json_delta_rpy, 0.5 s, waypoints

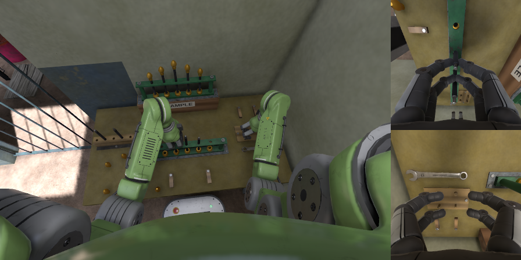R 407 -319 118, -1 0 -100, -3 100 0, 41, tips 19 -28 131, 18 29 131, -18 28 131, -18 -28 131. L 393 36 171, 0 -15 -99, 100 0 0, 6, tips 18 10 147, 18 -12 147, -18 -6 145, -18 5 146. Base. Camera 93 -8 886, 43 -5 -90, -11 -99 0

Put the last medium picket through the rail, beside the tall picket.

{"right": {"position": {"x": 0.1, "y": 0.1, "z": 0.0}, "thumb": {"thumb_x": 0.0, "thumb_y": 0.1, "thumb_z": 0.0}, "index": {"index_x": 0.0, "index_y": 0.5, "index_z": -0.2}, "middle": {"middle_x": 0.0, "middle_y": 0.1, "middle_z": -0.1}, "ring": {"ring_x": 0.0, "ring_y": 0.4, "ring_z": 0.1}}, "left": {"position": {"x": -0.1, "y": -0.1, "z": 9.3}, "grip": 0.18, "thumb": {"thumb_x": 0.0, "thumb_y": 10.4, "thumb_z": -0.5}, "index": {"index_x": 0.0, "index_y": -9.9, "index_z": -0.4}, "middle": {"middle_x": 0.0, "middle_y": -11.1, "middle_z": 0.7}, "ring": {"ring_x": 0.0, "ring_y": 11.9, "ring_z": 0.7}}}
